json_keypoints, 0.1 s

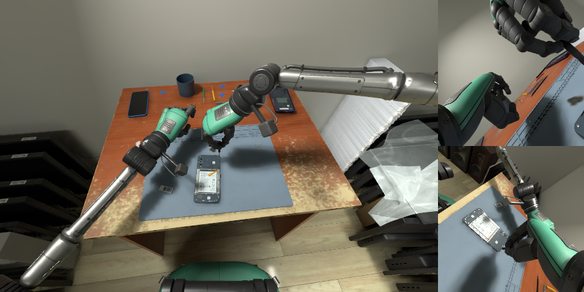R 459 0 850, 9 -5 -99, -13 99 -6, 0, tips 13 38 125, 21 48 122, 4 54 123, -9 33 67, -19 34 62. L 582 95 824, 73 -26 -63, -52 38 -76, 10, tips 17 -29 107, 18 -65 108, 6 -43 74, -10 -40 66, -21 -40 60. Base. Head 0 44. Camera 148 0 1258, 60 0 -80, 0 -100 0
{"right": {"points": [448.1, 6.0, 969.5, 460.4, -10.1, 850.8, 457.8, 9.7, 849.6], "thumb": [13.0, 38.1, 124.5], "index": [20.6, 48.1, 122.5], "middle": [4.1, 53.8, 122.7], "ring": [-8.8, 32.6, 67.3], "little": [-19.3, 34.1, 62.3]}, "left": {"points": [494.6, 125.6, 899.9, 574.1, 100.4, 812.4, 590.1, 88.7, 835.5], "thumb": [17.3, -28.9, 106.6], "index": [17.7, -65.4, 108.1], "middle": [5.9, -43.2, 73.9], "ring": [-9.7, -39.9, 65.8], "little": [-20.9, -39.5, 59.5]}, "base": [0.0, 0.0, 0.000], "head": [0.003, 0.766]}

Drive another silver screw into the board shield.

{"right": {"points": [446.9, -2.7, 969.5, 465.4, -11.4, 850.8, 454.5, 5.8, 849.6], "thumb": [11.0, 46.1, 121.7], "index": [20.3, 46.6, 122.0], "middle": [4.7, 49.0, 120.3], "ring": [-9.0, 32.6, 66.8], "little": [-18.3, 34.2, 62.6]}, "left": {"points": [494.8, 125.6, 900.2, 574.4, 100.3, 812.7, 590.3, 88.6, 835.8], "thumb": [17.3, -28.4, 106.8], "index": [17.8, -64.7, 108.0], "middle": [5.8, -43.3, 74.1], "ring": [-9.7, -40.3, 65.1], "little": [-20.7, -39.5, 59.7]}, "base": [0.0, 0.1, 0.000], "head": [0.004, 0.766]}
